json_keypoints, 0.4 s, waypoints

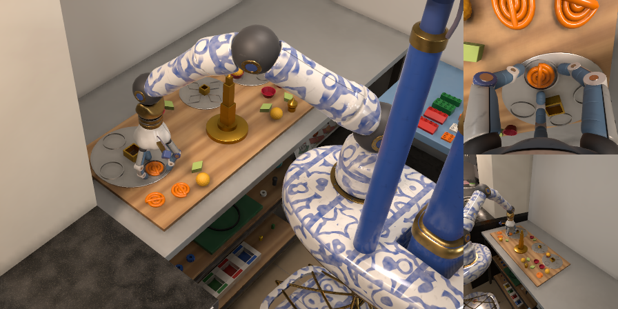R 499 292 32, -1 1 -100, 71 70 0, 61, tips 0 -37 147, 34 20 147, -34 20 147. Base. Camera -419 944 1188, 50 -51 -71, -69 -72 4
{"arm": {"points": [499.6, 290.8, 152.4, 470.0, 263.2, 32.5, 527.3, 320.1, 32.4], "thumb": [0.0, -37.2, 146.9], "index": [33.7, 19.7, 146.9], "middle": [-33.7, 19.6, 147.1]}, "base": [0.0, 0.0, 0.000]}

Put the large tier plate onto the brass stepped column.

{"arm": {"points": [502.2, 294.5, 172.2, 476.2, 264.9, 52.1, 530.7, 322.8, 52.4], "thumb": [0.0, -37.8, 147.0], "index": [32.5, 19.1, 146.5], "middle": [-32.6, 19.0, 146.8]}, "base": [0.1, 0.0, 0.000]}
